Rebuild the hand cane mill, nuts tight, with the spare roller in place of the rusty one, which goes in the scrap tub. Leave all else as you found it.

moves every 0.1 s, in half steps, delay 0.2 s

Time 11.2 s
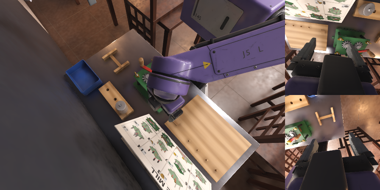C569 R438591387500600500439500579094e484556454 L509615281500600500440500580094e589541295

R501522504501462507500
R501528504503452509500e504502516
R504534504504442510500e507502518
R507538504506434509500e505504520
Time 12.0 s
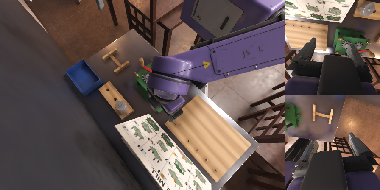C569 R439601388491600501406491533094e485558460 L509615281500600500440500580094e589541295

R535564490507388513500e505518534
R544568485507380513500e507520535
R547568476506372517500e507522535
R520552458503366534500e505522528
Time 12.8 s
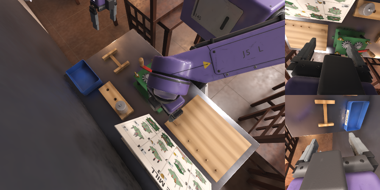C569 R444619379468593481459468414094e486563469 L509615281500600500440500580094e589541296

R418388379499396613500e492502489
R450380378505394619500e490504490
R487380381510394625500e490506490
R522386386512394629500e490506490
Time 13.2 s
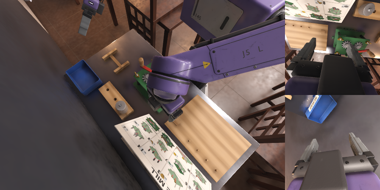C569 R427604359441562449539466414094e485563467 L509615281500600500440500580094e589541296

R555396393512396629500
R583412404510400627500
R605432422510402625500
R622462442513402622500
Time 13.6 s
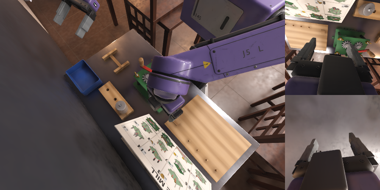C569 R431585339452525416587524457094e483563464 L509615281500600500440500580094e589541296

R632494463516402619500e487510487
R630526484519404613500e487512487
R624552504523406603500e486512486
R610570524528410591500e486510483
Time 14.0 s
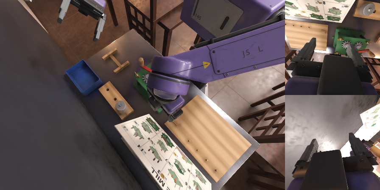C569 R452579329494513401557582508094e481565463 L509615281500600500440500580094e589541295

R590582540533414579500e486508483
R566594556536422571500e487508482
R540598567540428567500e487508482
R515598575543434564500e487508482
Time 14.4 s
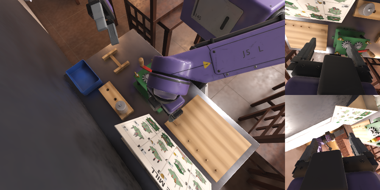C569 R471591333532537413495593537094e479567460 L509615281500600500440500580094e589541295

R489594581546442561500e487508482
R470586583546448558500e489506483
R454574584546454556500e492504483
R443562582545460554500e492504483
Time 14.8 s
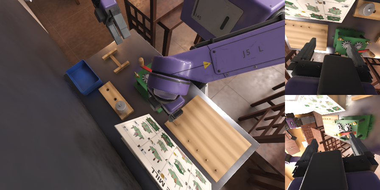C569 R474608346541569441446571546094e477568458 L509615281500600500440500580094e589541295

R436550577543466550500e492506486
R432538570539472546500e492506486
R432526565536476540500e493504487
R436518557534480537500e496502490
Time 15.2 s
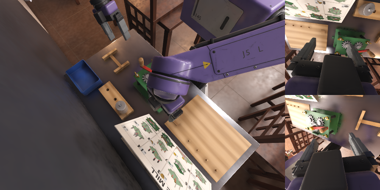C569 R464618360527592470418538543094e476570456 L509615281500600500440500580094e589541295

R442510549531484531500e496502490
R450504541525488526500e496502490
R457500531520492520500e497502494
R467498524514494517500e499502496
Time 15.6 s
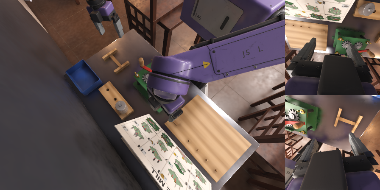C569 R454622370509599491408512537094e475570455 L509615281500600500440500580094e589541295

R479500515e499502496
R489500508506498506500e500500500
R496500504503500503500
hold
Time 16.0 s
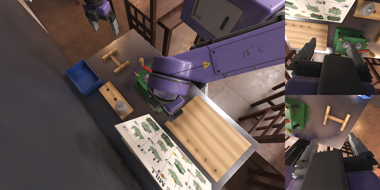C569 R449622374501600499406501534094e475571454 L509615281500600500440500580094e589541296

R500500500
hold
hold
L501502516500504500460
L501506533500510500460
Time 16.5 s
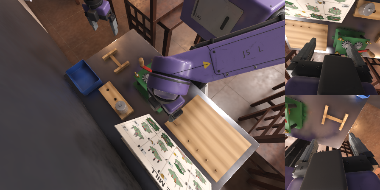C569 R449622374500600500406500534094e475570454 L509615281500600500440500580094e589541295

L504512561500520500460
L504516583500530500484
L505520605500536500500
L505522616500540500500
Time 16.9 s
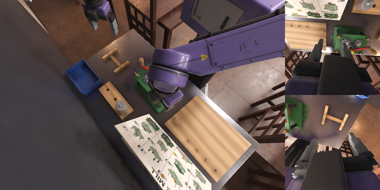C569 R449622374500600500406500534094e475570454 L509617289500600500449500586054e590540297

L505524622500542500500e493492518
L505524622500542500500
L505520608503542500500
L505522591501540499500
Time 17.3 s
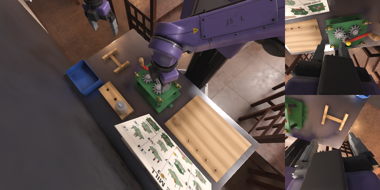C569 R449622374500600500406500534094e475570454 L510621310500600499471501596042e589538301

L505534576501530499500
L504550567500518500500
L502556545501508501500
L501550524
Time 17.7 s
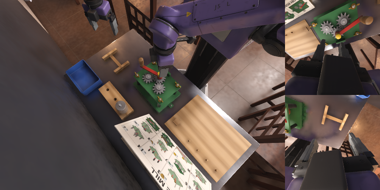C569 R449622374500600500406500534094e475570454 L511626324500600499490501599042e585538304

L501530507
L500514500
R501498499
hold
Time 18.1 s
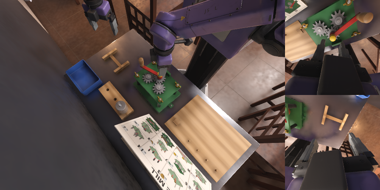C569 R448622374500600500406500534094e475570454 L511633327500600500491500600042e582539305

hold
hold
L500512500
L500526500
L499542501e477516494
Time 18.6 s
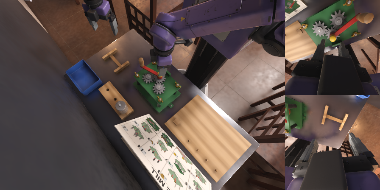C569 R449622374500600500406500534094e475570454 L511633327500600500491500600042e582539305

L496550501
L496548501
L499540501
L500524500500502500500
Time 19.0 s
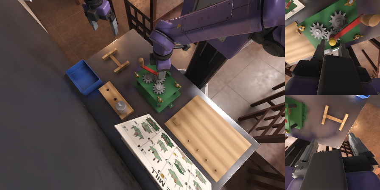C569 R449622374500600500406500534094e475570454 L510641327500600500491500600042e578542305

hold
hold
hold
L500500500500500500460
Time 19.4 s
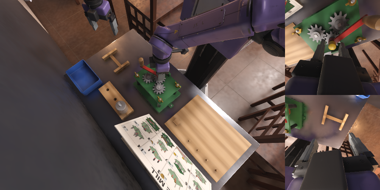C569 R449622374500600500406500534094e475570454 L510644327500600500492500600042e576542305

L500500500500500500460
L500500500500500500460
hold
hold
hold
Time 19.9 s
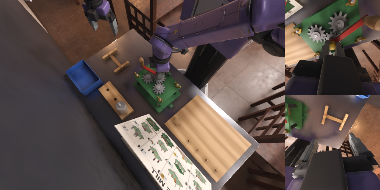C569 R449622374500600500406500534094e475570454 L510644327500600500492500600021e576542305

L501496501
L500482500
L501466499
L509448486
L517444469
L534458438
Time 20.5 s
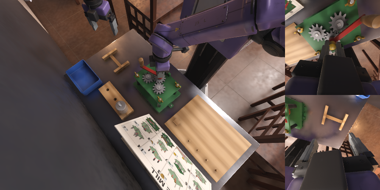C569 R448622374500600500406500534094e475570454 L510640327500600500492500600021e579541304

L550478408e568498450
L560494387e575506440
L565500380e578512440
L565500377e580516444
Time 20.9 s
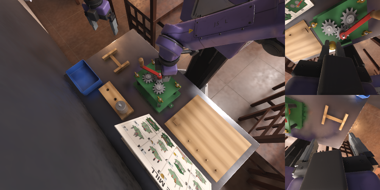C569 R448622374500600500406500534094e475570454 L517634313500600500492500600021e590540297

L566502379499498499500e580520450
L566502379e578522454
L565506380e574526458
L563518379e567532460
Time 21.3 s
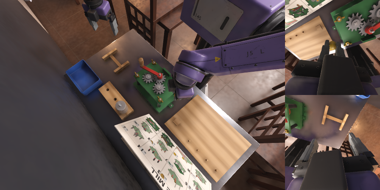C569 R449622374500600500406500534094e475570454 L528634292500600501491499600021e604543287

L560536385e555538459
L552566401e536544459
L542594423
L527618451
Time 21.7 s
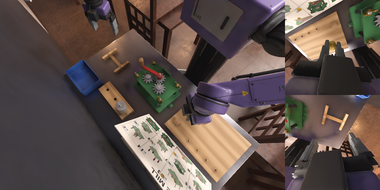C569 R449622374500600500406500534094e475570454 L538639273500600501491499600021e614549280

L514628472
L506634489e455548466
L501632496e449552468
L501618499e451550473
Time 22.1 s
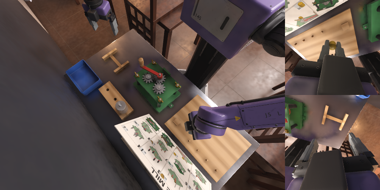C569 R449622374500600500406500534094e475570454 L542660266501600500491500600021e610557274

L500596500
L500570500
L499548501
L499528501
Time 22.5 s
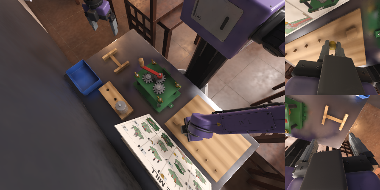C569 R449622374500600500406500534094e475570454 L542678266501600500491500600021e602565270

hold
hold
hold
L501500501500500500523
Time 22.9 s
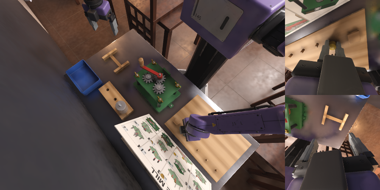C569 R449622374500600500406500534094e475570454 L542682266500600500491500600021e600566270

hold
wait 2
L500496500
L500484500500502500500
L501464499500506500500
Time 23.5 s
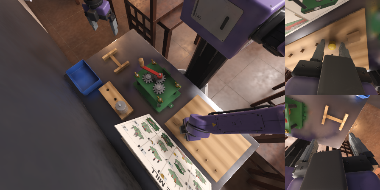C569 R449622374500600500406500534094e475570454 L542682266500600500491500600044e600566270

L501434499500512500500e538476507
L500406500499518499500e549468513
L500386503500520497500e555462519
L497374506500522497500e551460523
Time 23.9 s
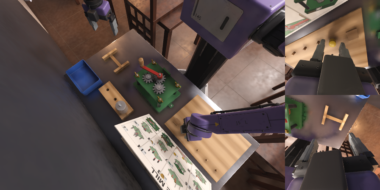C569 R448622374500600500406500534094e475570454 L542674266500600500495500600044e605562271

L491372517500524497500e541458527
L484376532500526497500e525458531
L473390552500528494500e501458533
L463404573500530494500e480458534
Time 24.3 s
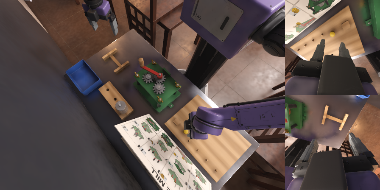C569 R449622374500600500406500534094e475570454 L541653268501600499509501600044e613555275

L451430593500532494500e459462532
L444452606499534496500e443468533
L441476614499532496500e429474533
L438490617500530497500e422480535
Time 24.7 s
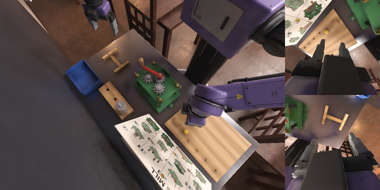C569 R449622374500600500406500534094e475570454 L535638280503600498526501597044e608548281

L438498620500526497500e416484538
L437500618501524499500
L437500618501524499500
L438502617501524499500
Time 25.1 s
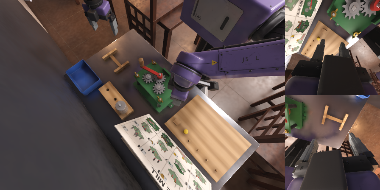C569 R449622374500600500406500534094e475570454 L524635300505600496543501590044e594545288

L441508614501524499500
L447516603501522499500e420512545
L461542575501516499500e432520528
L477562542e445526512
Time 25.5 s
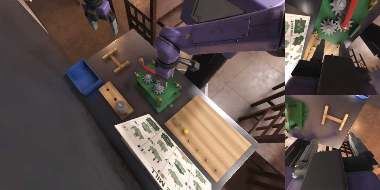C569 R449622374500600500406500534094e475570454 L514636320506600495555501584044e580545297

L491566517
L499554504
L500532500
L501516501
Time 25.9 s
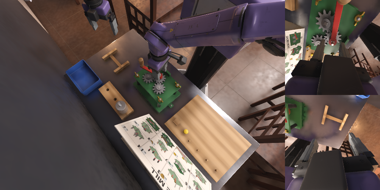C569 R448622374500600500406500534094e475570454 L510645327507600495559500581044e572549299

hold
hold
hold
L500500497500500500460
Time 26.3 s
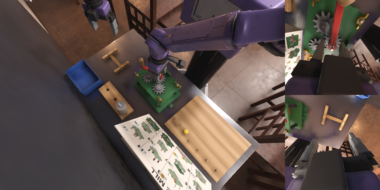C569 R449622374500600500406500534094e475570454 L510648327506600496559500581044e571549299

L500500500500500500460
L500500500500500500460
L500500500500500500490
L500500500500500500490
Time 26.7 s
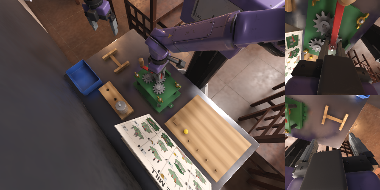C569 R449622374500600500406500534094e475570454 L510648327506600496559500581025e571549299

L500500500500500500490
L500498500501500501500
L500496500503500506500
L500490500506500509500
L500474500507500510500
L501454499507500507500
L503440497506500506500
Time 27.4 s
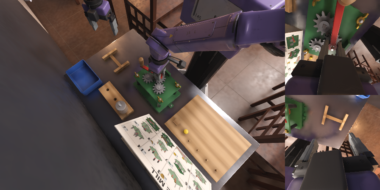C569 R448622374500600500406500534094e475570454 L510647327503600497559500581025e574548297

L507432490
L524446465500502500500e553488476
L544464437499506499500e565496461
L563484413499508499500e580506447
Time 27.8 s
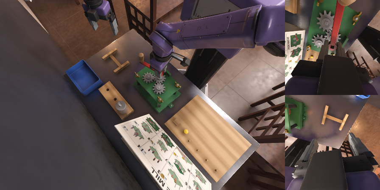C569 R449622374500600500406500534094e475570454 L511637326500600500559500580025e581545295

L573494397499510499500e590512443
L577498393497510497500e594518444
L579500392497512497500
L577500393497512497500
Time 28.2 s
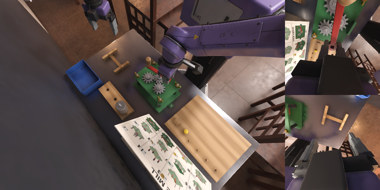C569 R449622374500600500406500534094e475570454 L521634311500600500563500578025e596547285

L577500393497512497500
L577500390497510497500e598542463
L577502390497510497500e596548467
L577504390497512497500e595556471
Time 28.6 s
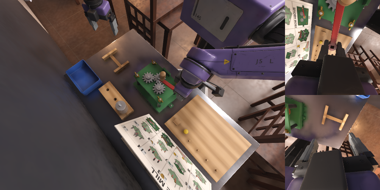C569 R448622374500600500406500534094e475570454 L534634293501600498568501573025e613552278

L579510392497514497500e591560478
L574524396496516496500e581566479
L570546403496516496500e568572481
L557574418496514496500e547574479
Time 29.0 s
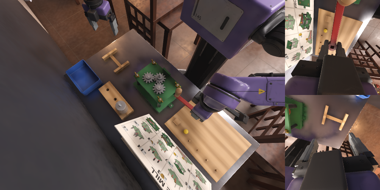C569 R449622374500600500406500534094e475570454 L547635274502600497573501568025e630563273

L544600437497512497500
L527618462497510497500
L514626480497510497500
L506630492496510499500
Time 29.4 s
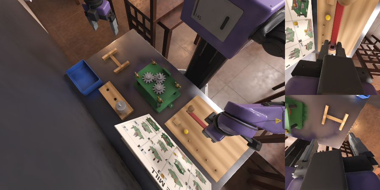C569 R449622374500600500406500534094e475570454 L556648261503600496579500562025e636575269

L503626497497510500500e466532480
L501610499499510501500e469528483
L501588501499508501500e472524486
L500564500e476516490
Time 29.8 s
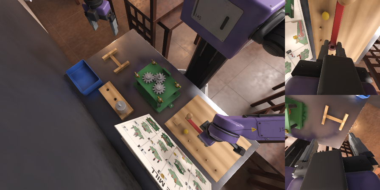C569 R448622374500600500406500534094e475570454 L557670259505600494582499557025e630579266

L501544501
L500526500500502500500
hold
hold
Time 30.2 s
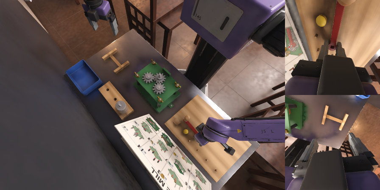C569 R449622374500600500406500534094e475570454 L558680259504600493584500555025e626581265

hold
hold
L500500500500500500517
hold
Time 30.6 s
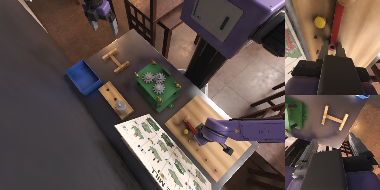C569 R449622374500600500406500534094e475570454 L558681259504600494584500554025e626581264

hold
hold
L500490500500498500500
L500476500500494500500
L499448501501488501500
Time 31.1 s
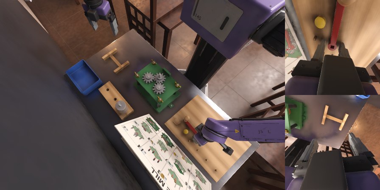C569 R449622374500600500406500534094e475570454 L557681259505600494584500554042e626581264

L501420501501482501500e535484513
L499394504500476503500e539478517
L496380507501474501500e535472519
L486374517501474501500e517458520
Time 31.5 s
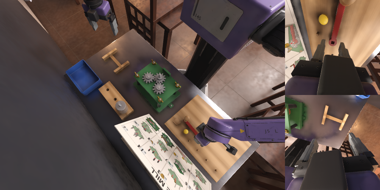C569 R448622374500600500406500534094e475570454 L557672259504600494580500561042e631579266

L476378530501472501500e498444521
L460390545500470500500e473428521
L446410562501466499500e449420522
L436434574503462500500
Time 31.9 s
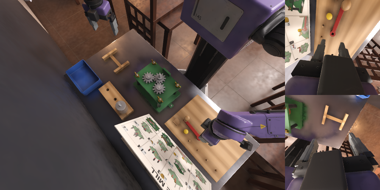C569 R449622374500600500406500534094e475570454 L555651262503600495569502573042e633570270

L430456580503458503500
L426476584503458503500
L420488590503460503500e405444529
L416496597503464503500e397454532
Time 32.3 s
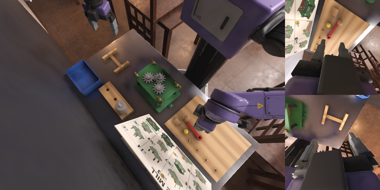C569 R449622374500600500406500534094e475570454 L544640274503600496551502586042e620557275

L412500601503466503500e394462537
L410502603501468504500e392466544
L410502603501470504500e394472551
L410502603501470504500e395478556
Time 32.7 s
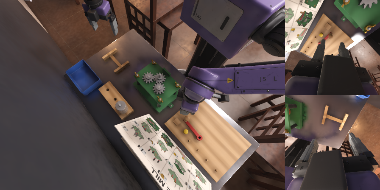C569 R449622374500600500406500534094e475570454 L530639290503600497531501595042e602549281

L410502603503470503500e399486560
L409502604503468503500e402492566
L409502604503468503500e408498569
R500500500 L413504600501470504500e413504569
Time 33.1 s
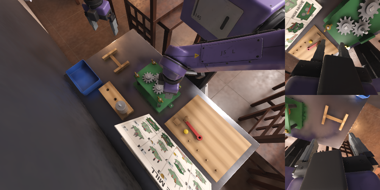C569 R449622374500600500406500534094e475570454 L515639307502600498513502599042e584546292

L420508593501472504500
L437526573501478504500
L460552548
L480568522
